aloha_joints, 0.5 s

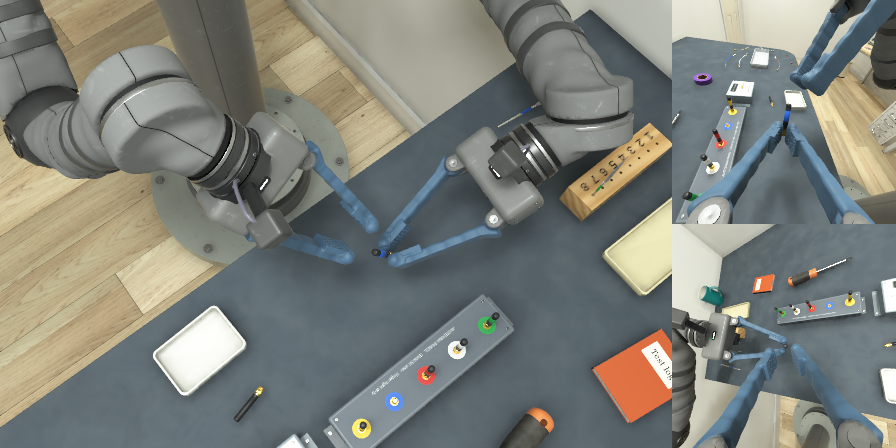R joints 40 7 -18 107 85 -128 71, 602 -43 204, 41 50 -76, 31 -86 -40, 24. L joints 43 15 -25 72 116 -97 -36, 621 6 135, 2 -89 -45, -100 -2 0, 5. Camera 801 -167 821, -33 18 -93, 48 88 0
[0.749, 0.255, -0.433, 1.265, 2.026, -1.693, -0.625, 0.04, 0.693, 0.124, -0.316, 1.867, 1.492, -2.230, 1.246, 0.19]

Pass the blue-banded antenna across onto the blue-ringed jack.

[0.751, 0.247, -0.424, 1.240, 2.057, -1.703, -0.649, 0.06, 0.681, 0.114, -0.308, 1.853, 1.472, -2.204, 1.217, 0.19]
